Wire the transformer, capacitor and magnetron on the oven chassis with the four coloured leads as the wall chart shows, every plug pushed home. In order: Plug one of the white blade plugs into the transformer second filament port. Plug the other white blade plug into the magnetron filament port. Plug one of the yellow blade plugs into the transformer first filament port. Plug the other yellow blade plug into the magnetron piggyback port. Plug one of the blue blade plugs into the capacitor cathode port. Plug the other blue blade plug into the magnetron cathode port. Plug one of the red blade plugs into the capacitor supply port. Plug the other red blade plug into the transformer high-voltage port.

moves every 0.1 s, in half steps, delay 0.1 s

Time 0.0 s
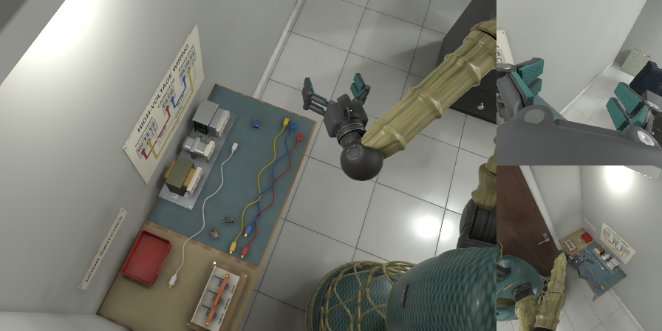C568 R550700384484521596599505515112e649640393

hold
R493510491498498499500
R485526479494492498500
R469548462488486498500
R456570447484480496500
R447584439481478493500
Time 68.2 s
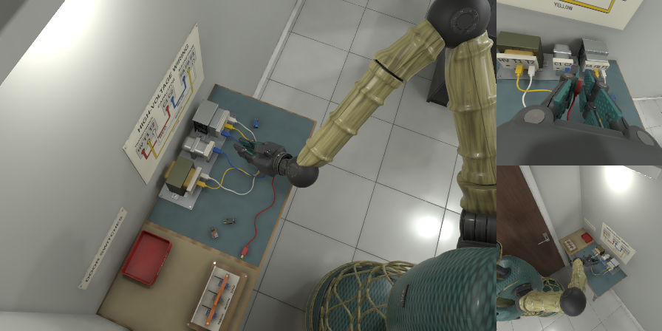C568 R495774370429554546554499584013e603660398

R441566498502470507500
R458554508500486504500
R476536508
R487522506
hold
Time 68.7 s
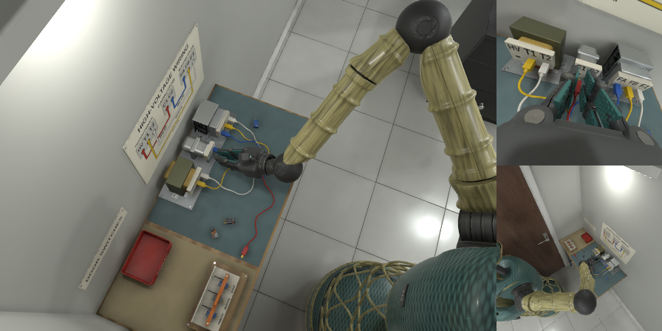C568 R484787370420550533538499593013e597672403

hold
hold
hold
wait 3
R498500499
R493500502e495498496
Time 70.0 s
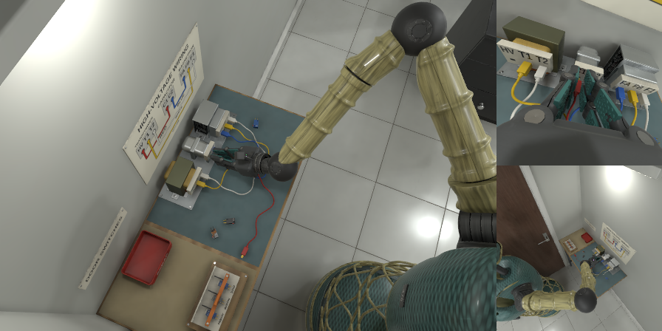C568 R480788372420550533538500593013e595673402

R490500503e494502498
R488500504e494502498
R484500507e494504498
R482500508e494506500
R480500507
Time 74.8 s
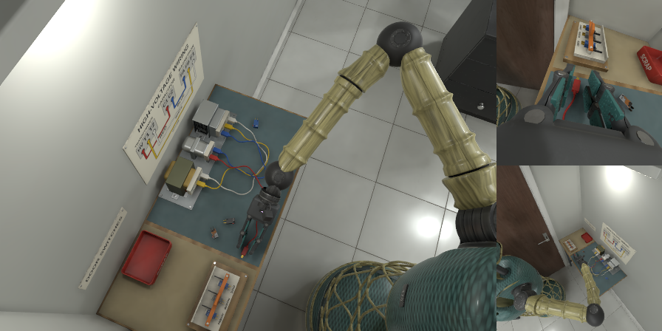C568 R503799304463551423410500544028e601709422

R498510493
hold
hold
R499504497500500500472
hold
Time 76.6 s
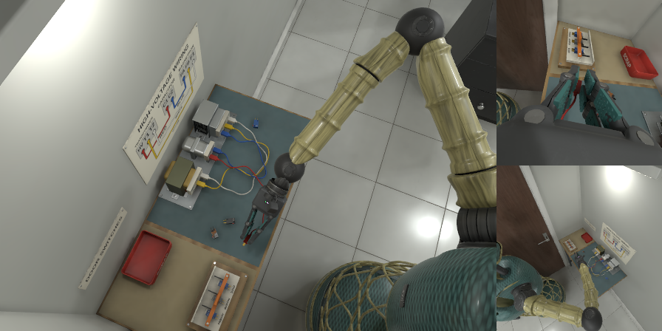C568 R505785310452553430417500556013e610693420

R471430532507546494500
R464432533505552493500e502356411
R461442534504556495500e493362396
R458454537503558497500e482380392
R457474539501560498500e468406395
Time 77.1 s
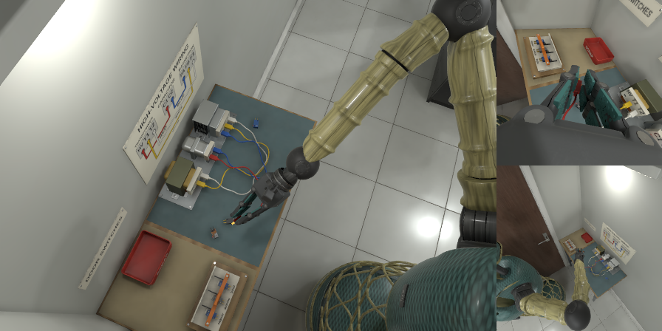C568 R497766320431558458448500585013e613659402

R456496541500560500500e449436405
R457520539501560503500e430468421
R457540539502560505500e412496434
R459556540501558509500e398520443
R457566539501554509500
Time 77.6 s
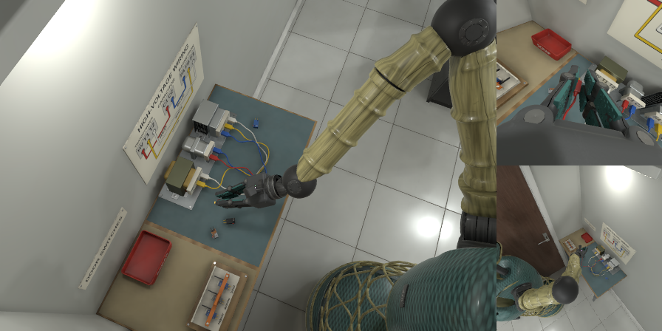C568 R484768332418557505506500600013e593647377

R454574536503548510500
R454574531503538508500
R461562523502522505500e428554481
R471544514e456540492
R483526506e477524500
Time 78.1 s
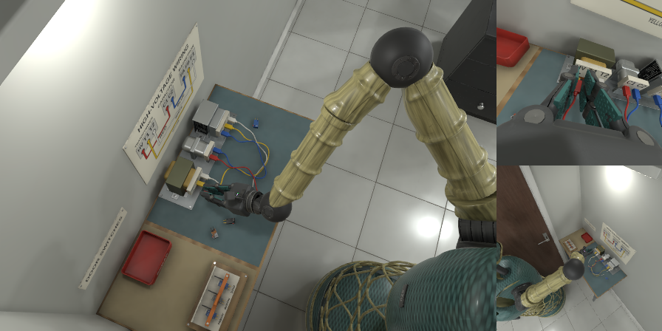C568 R473785340420551532537500593013e573658370

R492514503
hold
hold
hold
R499500497
hold
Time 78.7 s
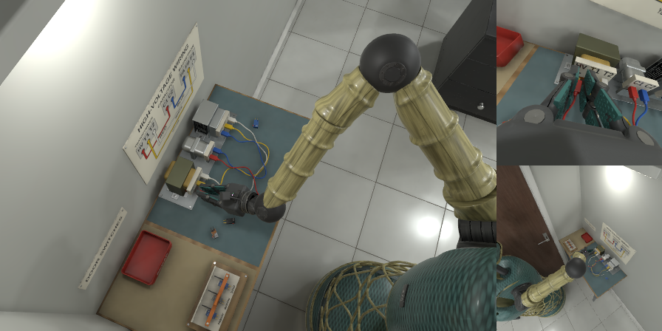C568 R471788341420551532538500593013e570661370

R500500500502500501500
hold
hold
hold
R496498499
R491496501499500502500
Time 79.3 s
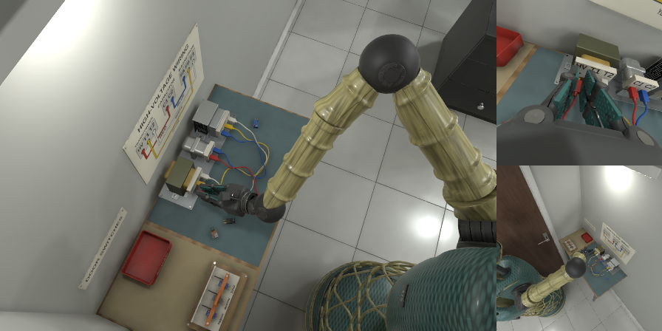C568 R471788341420550533538499593013e570661370

R489496502
R490498503
R490498503
R490498503
R490500503
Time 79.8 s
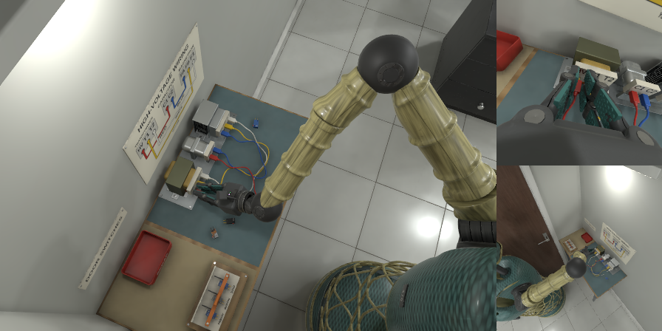C568 R468788342420550533538500593013e570662370

R488500504
R487500506
R482500508
R481500510
R479500509
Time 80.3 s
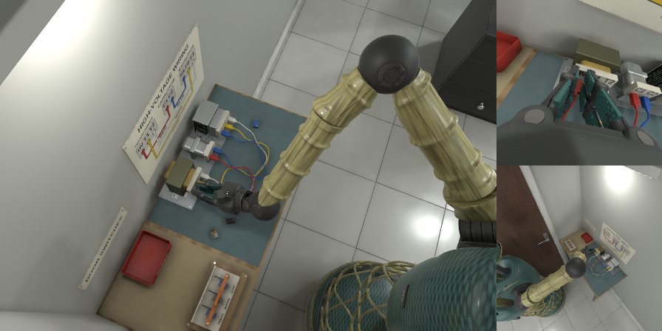C568 R467788342420551532538500593013e570662370

R477500510
hold
hold
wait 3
R492500503
R498500499502500505510e495502496
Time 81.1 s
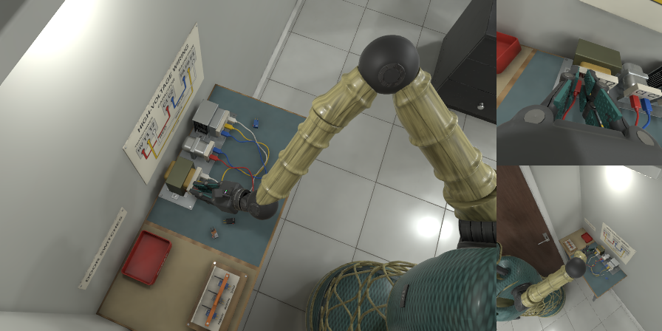C568 R466788343421551532537500593013e569662370

R499498497501500503504e496500494
R501500496
hold
hold
hold
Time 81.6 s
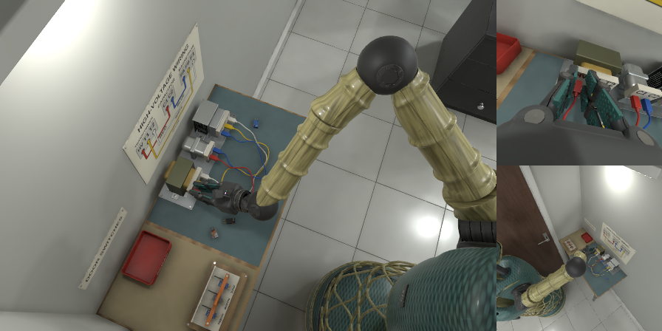C568 R466788342420550532537500593017e569662370

hold
hold
hold
R511486494
R525468490
R542450492499500497500
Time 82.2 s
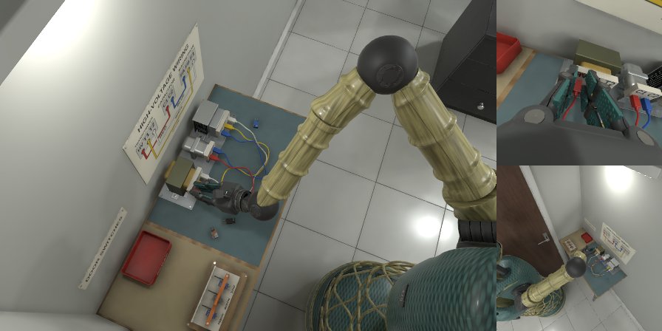C568 R468786342420550532537500593017e572659370

R554440499498500493500e565436497
R568432513495498490500e589424502
R577424523496496488540e610418508
R581418529496496488540e623418505
R581422529494496487540e630422492
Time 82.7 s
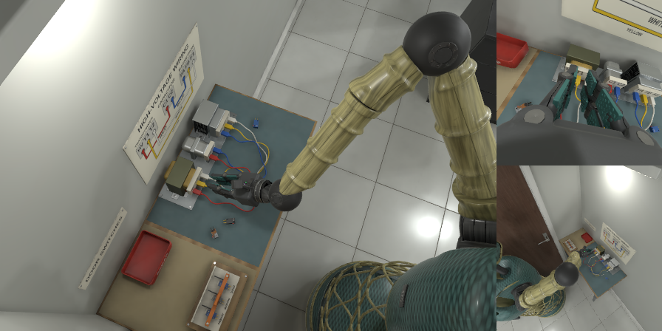C568 R485768345423557529536500593033e597640371

R577424528494496487540
R572430526496498488540
R554444521497498490537
R535462514498498493500
R519480507
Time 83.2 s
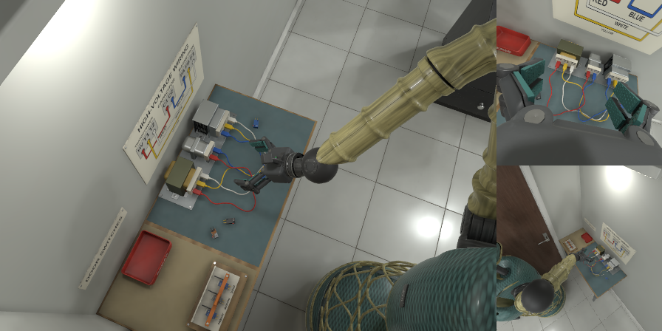C568 R503751352428564525533500594112e622627367

R509490504500500496500
R504496501
hold
hold
hold
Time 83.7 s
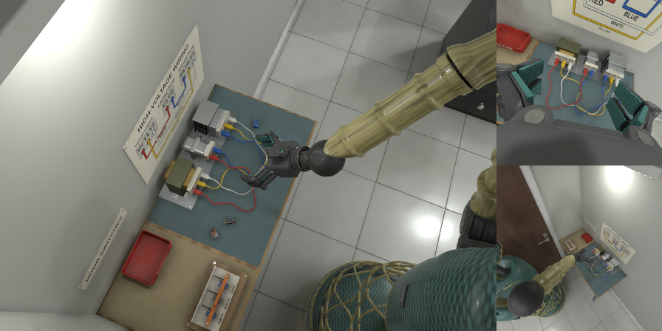C568 R505748353429567524533500595112e627623363

hold
hold
hold
hold
hold
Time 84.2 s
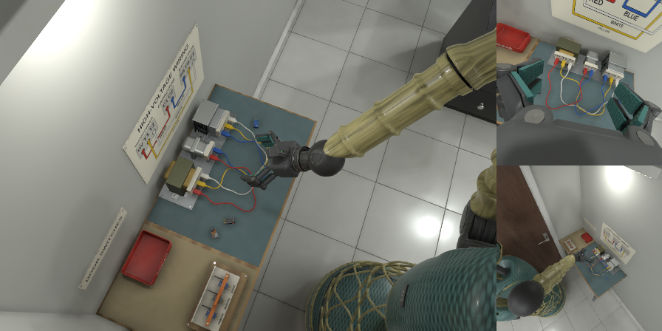C568 R505748353430567524533500595112e627623363

hold
hold
hold
hold
hold
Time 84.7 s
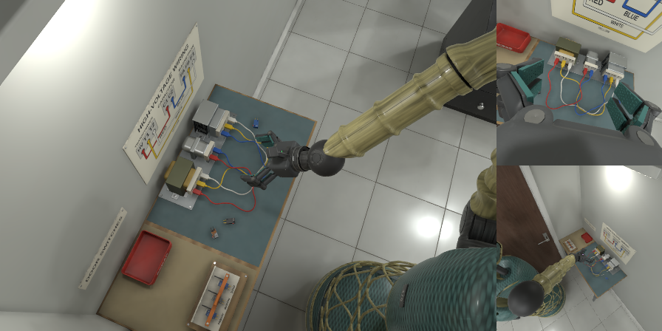C568 R505748353430567524533500595112e627623363

done
